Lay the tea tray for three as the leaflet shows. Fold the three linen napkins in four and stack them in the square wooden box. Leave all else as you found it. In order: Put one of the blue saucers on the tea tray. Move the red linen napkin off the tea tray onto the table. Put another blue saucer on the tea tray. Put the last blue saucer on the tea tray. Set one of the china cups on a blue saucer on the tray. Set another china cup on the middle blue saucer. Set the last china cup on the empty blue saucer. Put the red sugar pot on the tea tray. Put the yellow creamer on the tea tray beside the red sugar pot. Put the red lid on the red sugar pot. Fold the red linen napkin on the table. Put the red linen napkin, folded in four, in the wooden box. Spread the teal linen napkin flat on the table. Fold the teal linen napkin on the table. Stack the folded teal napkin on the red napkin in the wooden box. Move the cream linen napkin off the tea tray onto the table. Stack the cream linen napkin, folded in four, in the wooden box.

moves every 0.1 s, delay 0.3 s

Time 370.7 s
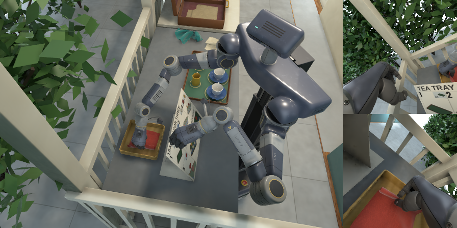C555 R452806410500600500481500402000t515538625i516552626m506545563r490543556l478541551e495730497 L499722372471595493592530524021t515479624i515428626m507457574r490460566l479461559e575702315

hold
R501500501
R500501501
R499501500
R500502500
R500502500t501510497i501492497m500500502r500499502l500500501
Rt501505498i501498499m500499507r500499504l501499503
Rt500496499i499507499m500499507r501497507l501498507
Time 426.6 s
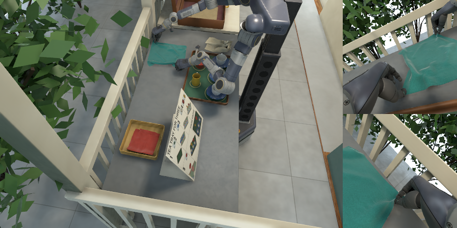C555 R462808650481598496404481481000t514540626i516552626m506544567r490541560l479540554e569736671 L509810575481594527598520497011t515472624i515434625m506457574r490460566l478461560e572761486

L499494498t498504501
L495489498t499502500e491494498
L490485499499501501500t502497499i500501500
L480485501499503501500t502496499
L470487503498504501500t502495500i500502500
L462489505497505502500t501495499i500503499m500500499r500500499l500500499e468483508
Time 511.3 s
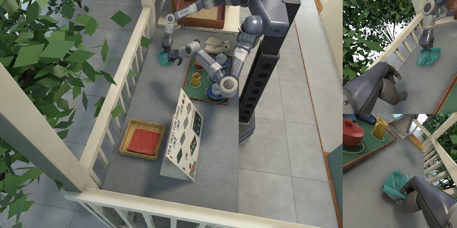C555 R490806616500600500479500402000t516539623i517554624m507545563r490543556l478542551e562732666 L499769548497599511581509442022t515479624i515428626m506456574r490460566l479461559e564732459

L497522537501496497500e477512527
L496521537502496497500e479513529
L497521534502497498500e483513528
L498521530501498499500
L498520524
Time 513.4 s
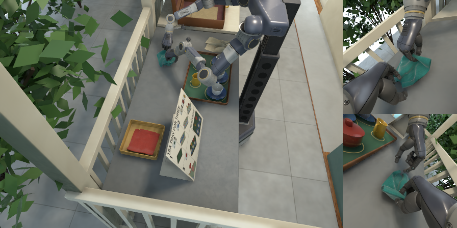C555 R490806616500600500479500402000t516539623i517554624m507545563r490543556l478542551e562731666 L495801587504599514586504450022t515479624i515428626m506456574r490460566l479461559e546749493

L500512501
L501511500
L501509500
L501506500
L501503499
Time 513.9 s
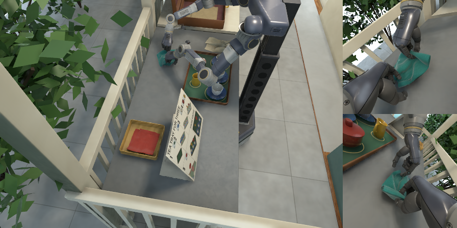C555 R490806616500600500479500402000t516539623i517554624m507545563r490543556l478542551e562731666 L495808588504599514586503450022t515479624i515428626m506456574r490460566l479461559e547751495

L501501499
hold
hold
hold
Li499501500
Lt500495500i500506499m500500499r500500499
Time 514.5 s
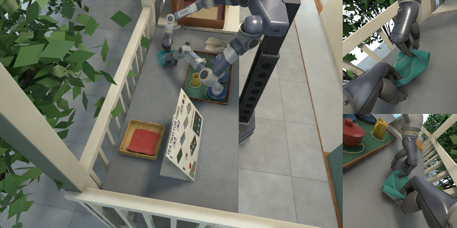C555 R490806616500600500479500402000t516539623i517554624m507545563r490543556l478542551e562731666 L495810588504599514586504450022t515479624i515428626m506456574r490460566l479461559e548752495

L500500500t500497500i500504500m500500501r499500500
Lt500495500i500503500m500500501r500500501
Li500504499m500500499r500500499
Lt500498500i500501500m500500499r501500500
Lt500498499i500504499
L501499500t500498500i500501500m500500501r500500501
Lt500498500i500502500r499500500
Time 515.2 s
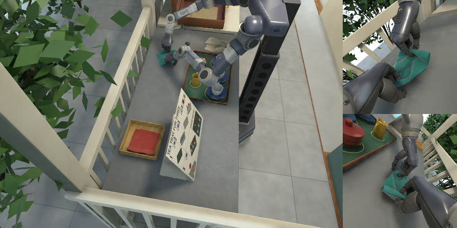C555 R490806616500600500479500402000t516539623i517554624m507545563r490543556l478542551e562731666 L495810588504599514586504450012t515473624i515435625m506457574r491460566l479461560e548752496

Lt501494499i501505499m500500498r499500498l500500498
Lt500499500i500501500m500500501r499500500l501500500
Lt500498500i500501500m499500500r501500500
Lt499500501i499499501m500500501r500500501l500500501
Lt500499500
Lt500494499i500506499m500500498r500500498l500500499
Lt500499500i500502500m500500501r500500501l501500500
Lt500495499i501505499m500500499r500500499l501500499
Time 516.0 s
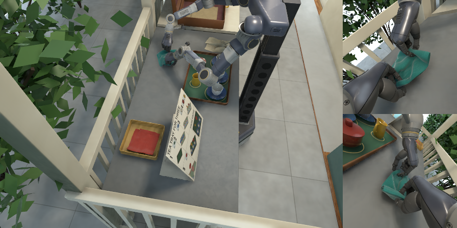C555 R490806616500600500479500402000t516539623i517554624m507545563r490543556l478542551e562731666 L494810588504599514586504450008t515469624i515436625m506457574r490460566l479461559e548752496

Lt500501500i500499500m500500501r500500501l500500501
Lt500496499i500505499m500500499r500500499l500500499
Lt501494498i501506498m500500497r500500497l500500497
hold
Lt500497499i500503499m500500497r500500497
Lt500500501i500500501m500500497r500500497l501499498
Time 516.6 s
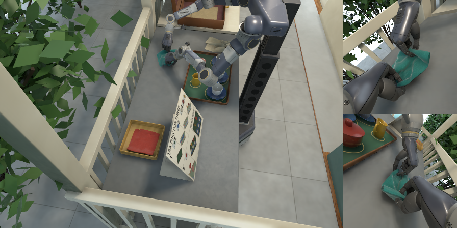C555 R490806616500600500479500402000t516539623i517554624m507545563r490543556l478542551e562731666 L495810588504599514586504450000t516462622i516444624m506457571r490460563l479461557e548752496

Lm500500497l501499498
Lm500500497r500499498
Ll500499499
Lm500500501r500499500l500500501
Lt500501500i500499500m500500502r500500501
Lt500498500i500502500m500500503r500500502l500501502
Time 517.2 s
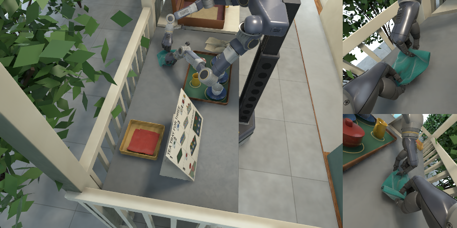C555 R490806616500600500479500402000t516539623i517554624m507545563r490543556l478542551e562731666 L495810588504599514586504450000t516462623i517444625m507457567r490459560l479459554e548752496

Lt500494498i500506498m500499500r499500500l501500500
Lt500493498i501507498m500500497r500499498l500499498
Lt500493498i501507498
Lm500500497r500499497l500500498
Lm500500497l500499498
Lt501493498r499499498
Lt501492498i501507498m500499498r500499498l500499498
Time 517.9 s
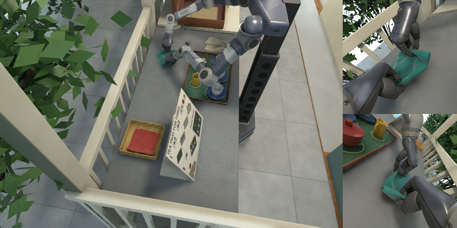C555 R490806616500600500479500402000t516539623i517554624m507545563r490543556l478542551e562731666 L495810588504599514586504450000t515461623i516446625m507456566r490459559l478459554e548752496

hold
Li501508497r500499499
Lt501491497
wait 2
R501497500 L501497499
R501494501 L501493499
R501489503 L501488500
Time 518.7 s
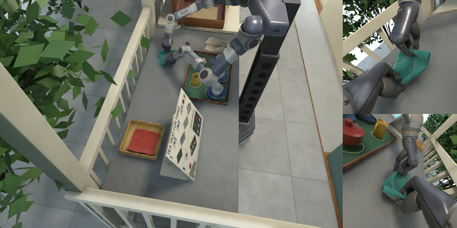C555 R490806616500600500479500402000t516539623i517554624m507545563r490543556l478542551e562731666 L495810588504599514586504450000t515461624i516446625m507455563r490457556l478458551e548752496

R501485504 L502483500e493492498
R501483505 L502480501
R501482506 L503480502
R501481508 L503479506500499500500
R502480510 L503479508500498500500
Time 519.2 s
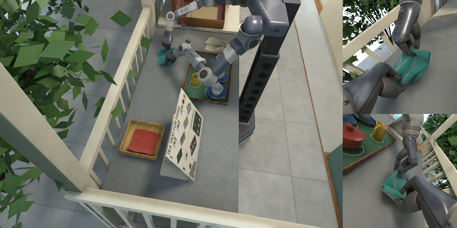C555 R490800618500600500479500402000t516539623i517554624m507545563r490543556l478542551e562729669 L495803588504599514586504450000t515461624i516446625m507455563r490457556l478458551e546750494

R502480513e502488508 L502478510500497500500
R502480514 L503478512500497500500
R502480515 L503478513500497500500e487490512
R502479514 L503478513500497500500
R502479514 L502477512500497500500
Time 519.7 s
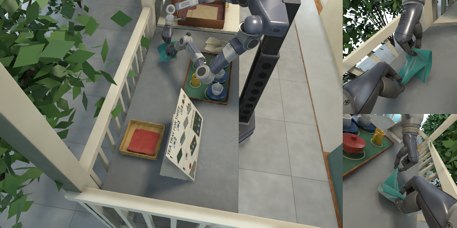C555 R490790624500600500479500402000t515539623i517555624m507545563r490543556l478542551e564723674 L496792593503599514588504454000t515461624i516446625m507455563r490457556l478458551e542747498

R502479514 L503478512500497500500
R502479515 L503478512500497500500
R502480514e501487505 L503478512500497500500
R502480513 L503480512500498500500
R502482513 L502481510500498500500
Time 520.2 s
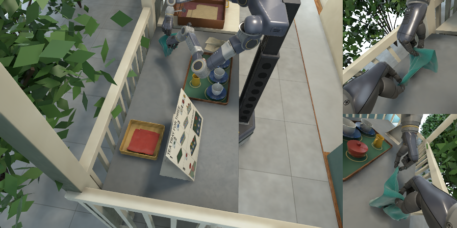C555 R491778633500600500479500402000t515540623i517555624m507545563r490543556l478542551e567718678 L497778601502599514591504459000t515461624i516446625m507455563r490457556l478458551e536742505

R501487509 L502486507500498500500e493490509
R501491505 L502491504
R501495502 L501495501500499500500
hold
hold
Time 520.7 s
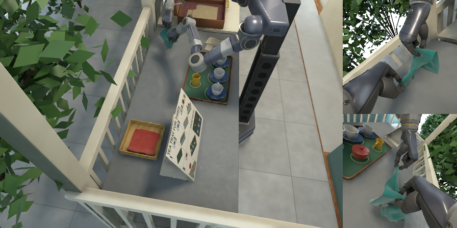C555 R491771638500600500479500402000t515540623i517555624m507545563r490543556l478542551e569714680 L498771606502599514593504462000t515461624i516446625m507455563r490457556l478458551e532737511

hold
hold
hold
hold
hold
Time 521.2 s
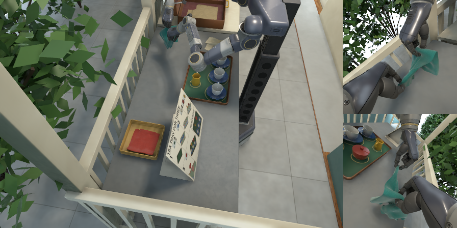C555 R491770638500600500479500402000t515540623i517555624m507545563r490543556l478542551e569713680 L498771606502599514593504463000t515461624i516446625m507455563r490457556l478458551e532737511

hold
hold
hold
hold
hold
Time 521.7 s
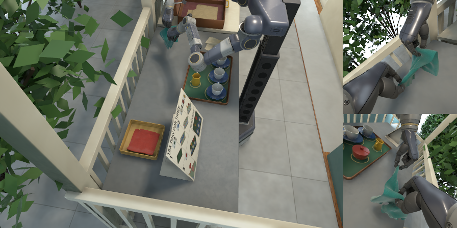C555 R492771638500600500479500402000t515540623i517555624m507545563r490543556l478542551e569713680 L498771606502599514593504463000t515461624i516446625m507455563r490457556l478458551e532737511

hold
hold
hold
hold
hold
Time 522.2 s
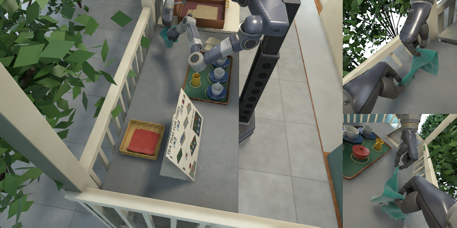C555 R492771638500600500479500402000t515540623i517555624m507545563r490543556l478542551e569713680 L498771606502599514593504463000t515461624i516446625m507455563r490457556l478458551e532737511

R501503500 L501503499
R500507500 L501507499
R500513500 L500512500
R499518500 L500517501
R499521499 L500520500
R498522497 L500520497
R498521493e493508491 L500520493e506507494
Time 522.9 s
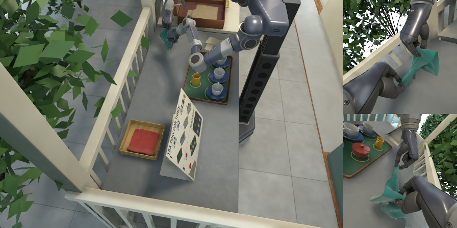C555 R491776639500600500479500402000t515540623i517555624m507545563r490543556l478542551e568717679 L498776606502599514593503463000t515461624i516446625m507455563r490457556l478458551e533740511

R499519488 L499520489e506507490
R499518485 L499519485
R499517483 L499517482
R499515481 L499515481
R500515481 L499515480
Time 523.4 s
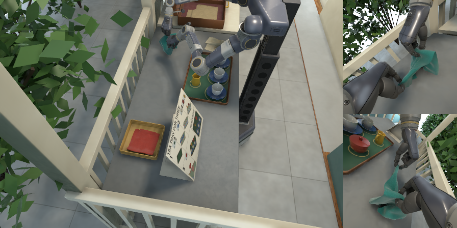C555 R490788634500600500479500402000t515540623i517555624m507545563r490543556l478542551e566722675 L497788602502599514593503463000t515461624i516446625m507455563r490457556l478458551e537744507

R500514480 L500514480
R500514480 L500514479e510504484
R500513480 L500513479
R500513479e492504488 L500513479
R500511478 L500512478
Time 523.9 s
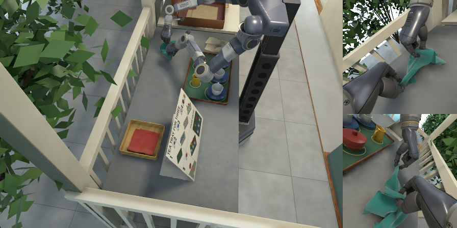C555 R488798623500600500479500402000t515540623i517555624m507545563r490543556l478542551e563727670 L495797591502599514593504463000t515461624i516446625m507455563r490457556l478458551e543749499

R499510479 L499511477
R499511479 L500511478
R500511478 L500511478
R500509479 L499509479e508498486
R499507481 L498507481
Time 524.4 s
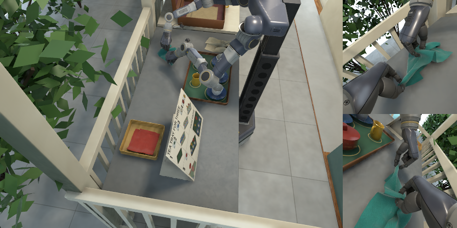C555 R487805611500600500479500402000t515540623i517555624m507545563r490543556l478542551e559730663 L494804579502599514593504463000t515461624i516446625m507455563r490457556l478458551e550752490

R499505486 L498505485
R500503491 L500503490
R500501496 L501501495
R501499499
hold
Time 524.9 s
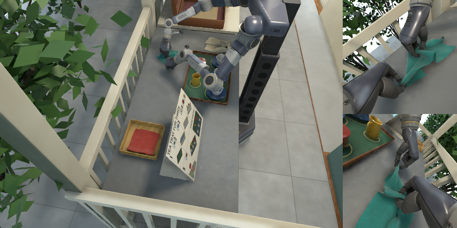C555 R486808603500600500479500402000t515540623i517555624m507545563r490543556l478542551e556732657 L493807571502599514593504463000t515461624i516446625m507455563r490457556l478458551e554752484

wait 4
Rt500503500i500496499m500500502r500499502l501499501
Rt500496501i499503501m500499503r500496504l501499503
Rt500492501i499507501m499499509r500498508l501497506
Rt500492501i499507501m500499506r500499507l501498507
Rm500500503
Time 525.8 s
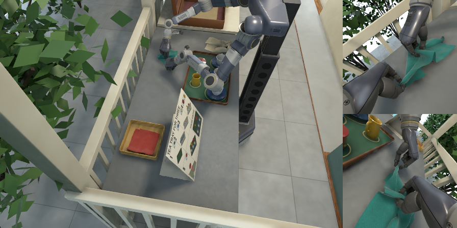C555 R486808603500600500479500402000t515539623i516556625m507545565r490541558l479541552e556733657 L493807571502599514593503463000t515461624i516446625m507455563r490457556l478458551e554752484

Rt500495500i499504500m500500502r500500502l500500502
Rt500496500i499504500r500500501l500500501
Rm500500502
Rm500500502
Rt500496500i500504500
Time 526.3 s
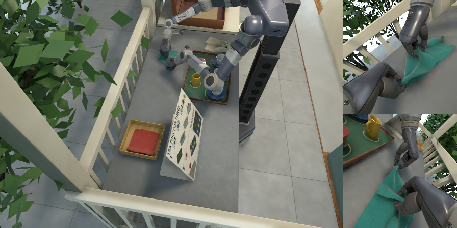C555 R486808603500600500479500402009t515530624i515564625m506544571r490540565l479539559e556732657 L493807571502599514593503463000t515461624i516446625m507455563r490457556l478458551e555752484

R501498500
R501496500t500496500m500500501
R501490501t500497500i500503500
R502484501t500496500i500503500e498490506
R502479501t500497500i500503500
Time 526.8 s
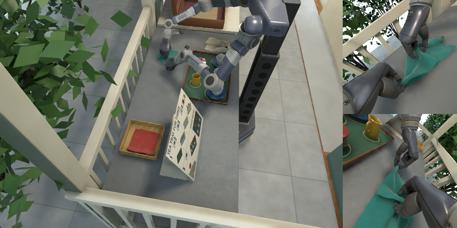C555 R486807603500600500479500402017t515525624i515569625m506544574r490540566l479539560e556732657 L493807571502599514593503463000t515461624i516446625m507455563r490457556l478458551e555752484

R502477502i500502500
R501481501
R501487501
R501493500
hold
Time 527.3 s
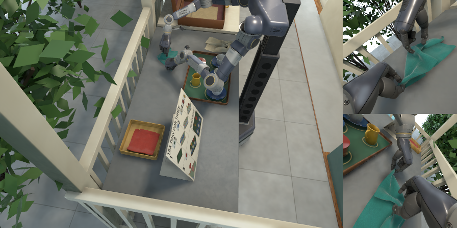C555 R486797604500600500479500402022t515521624i515573626m507544574r490540566l479539560e556727662 L493807571502599514593503463000t515461624i516446625m507455563r490457556l478458551e554752484

hold
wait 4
R502500499
hold
hold
R501499500
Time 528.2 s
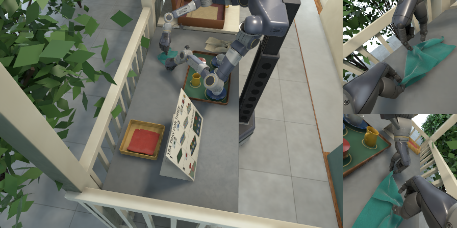C555 R486796603500600500479500402022t515521624i515573626m507544574r490540566l479539560e556726662 L493807571502599514593503463000t515461624i516446625m507455563r490457556l478458551e554752484

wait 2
R502498502500502500500t500499500i500501500 L501497500
R504498505500505500500t500498500 L500494500
R507497508499510501500i500501500 L500490500
R508496511498514501500i500502500e515498521 L501487500
R509495513498515501500e518495523 L501486500
R510495514498516501500t501498500i500502500e519494523 L500485500
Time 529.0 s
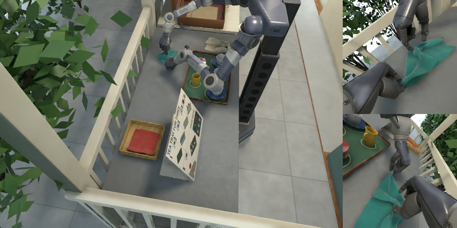C555 R488795605499600500471500404024t515520624i515574626m507544574r490540566l479539560e559726666 L493805571502599514593503463000t515461624i516446625m507455563r490457556l478458551e554751483

R511495514498517501500e519493522 L500484500
R510495513498517502500t500498501i500502500e517490520 L500483500
R510495513498517502500i500501500e516489518 L501484500
R510495513498517501500t500498500i500501500 L501484500
R510496512498517501500i500501500 L500485500
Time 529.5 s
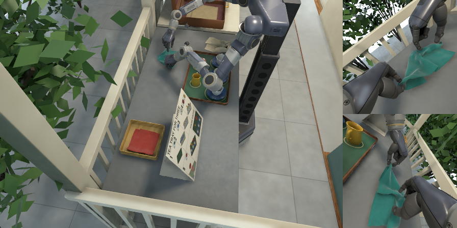C555 R492793612497600497445495416027t515518624i515576626m507544574r490540566l479539560e569722679 L493797571502599514593504463000t515461624i516446625m507455563r490457556l478458551e552748482

R510497511499517501500 L500485501
R509500507499517501500i500501500 L500486501499499501500
R509502503499516501500t500499500i500501500 L500487500499498501500e493493501
R510504501499516501500 L500488500499497501500
R509504501499517502500i500501500e518532503 L500488501499497501500
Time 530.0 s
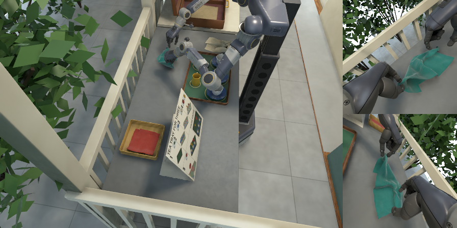C555 R497792619492600496420491441030t515516624i515578626m507544574r490540566l479539560e575713685 L492788571501599514593504463000t515461624i516446625m507455563r490457556l478458551e549745482

R507504501499518502500e519539499 L500489501499498501500
R507504502500518502500t500499500i500501500e518540495 L500489500499498501500
R507504502500517502500e517538492 L500488500499497501500
R507504501500517502500t500499500i500501500e515535489 L500488500499497501500
R507504501500517502500e513531487 L500489501499498501500
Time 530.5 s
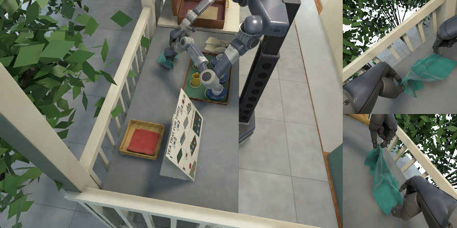C555 R502794620488599497406488469031t515515624i515579626m507544574r490540566l479539560e585729686 L492782571499599512595505468000t515461624i516446625m507455563r490457556l478458551e546743483

R508504501500517502500t500499500i500501500e511528486 L500489501498498502500
R507504501500516502500e509525486 L500489501498497502500
R506504501500514502500e506521486 L500490501
R505503501500511502500 L500492500500498500500
R504501500501507501500 L501495500
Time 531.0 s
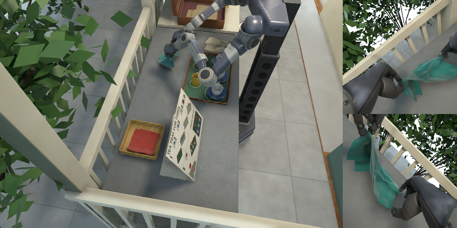C555 R505796620484599500401484498033t515514624i515580626m507544574r490540566l479539560e592745679 L491777572496599509596507472000t515461624i516446625m507455563r490457556l478458551e543740485

R503500499501503500500 L501497500
hold
R501500500
hold
hold
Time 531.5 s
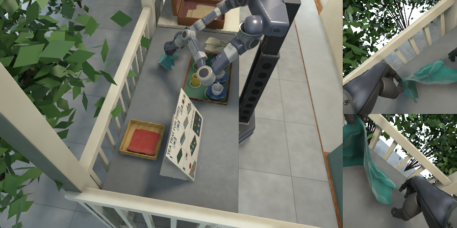C555 R506797621483598503402483513033t515514624i515580625m507544574r490540566l479539560e594750676 L491774572496599509596507474000t515461624i516446625m507455563r490457556l478458551e542739486

hold
R501502499500499499500
R501505498500497498500t500501500
R500509497500494496500t500505500i500495500m500500499l500500499
R500513496499493494500t500503500i500497500m499500500l499500500
R500514496499493493500t500504500i500496500l500500499
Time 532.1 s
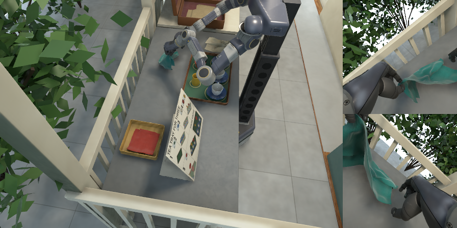C555 R506799620484599502402484510033t515514624i515580625m507544574r490540566l479539560e593750676 L491774572496599509596507474000t515461624i516446625m507455563r490457556l478458551e542739486

R501514496500493494500t500499500i500499500l500500501
R501513497500495496500t500501500
R501512499500497498500m501500500e495497500
R501511500
R501509500
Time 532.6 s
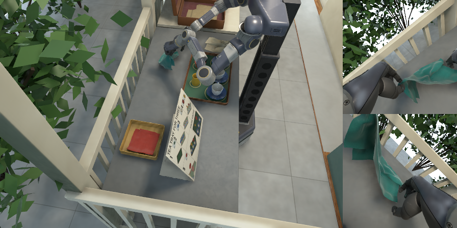C555 R506806619494600500400494499028t515517624i515576626m506544574r490540566l479539559e589747677 L491774572496599509596507474000t515461624i516446625m507455563r490457556l478458551e542739486

R502506499
R501503500
R501502500
hold
Rt500499500
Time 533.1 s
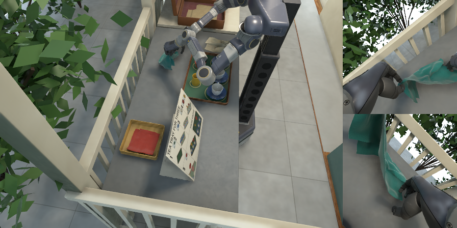C555 R507811618496600500400496497027t515518624i515576626m507544574r490540566l479539560e589748676 L491774572496599509596507474000t515461624i516446625m507455563r490457556l478458551e542739486

hold
Rt501500500i500499500
R500500500t500505499i500495499m500500499l500500499
R499500500t501508499i501492499m500500497r500500497l501500497
R498500500t501510499i501491499
R498499499t500506500i500495500m500500497r500500497l501501497
R499499499t500506499i500494499m500500497r500500497l501500497
R499499500t500503500i500497500m500500497r500500497l500500498
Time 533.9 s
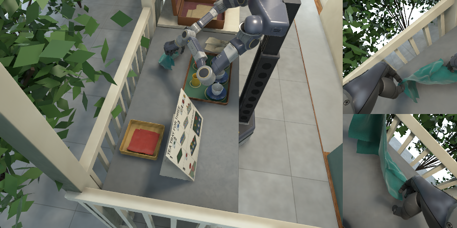C555 R506811619496600500400496497019t515523623i516570625m507544572r490540564l479539558e589748676 L491774572496599509596507474000t515461624i516446625m507455563r490457556l478458551e542739486

R499499500t500506499i500494499m500500497r500500497l500500498
R499499500t499500501i499500501m499500505r500500505l500500505
R499500500t499498501l500500505
R499500500t500502500i500497500m500500503r499500503l500500503
R499499499t501508498i501491498m500500497r500500497l500500497
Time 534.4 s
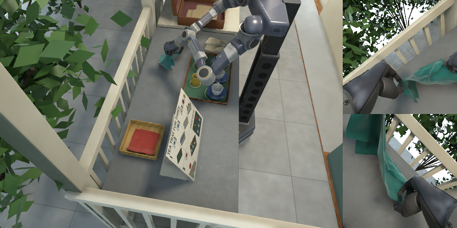C555 R505811618496600500400496497007t516531623i516562624m507544568r491540560l479540555e588747675 L491774572496599509596507474000t515461624i516446625m507455563r490457556l478458551e542739486

R499499500t501509498m500500497r500500497l501500497
R499500500i501494498m500500497r500500497
Rt500504499m500500497r500500497l501501498
Rt500502500i500498500m500500497l500500498
Rm500500497r500500497l500500498
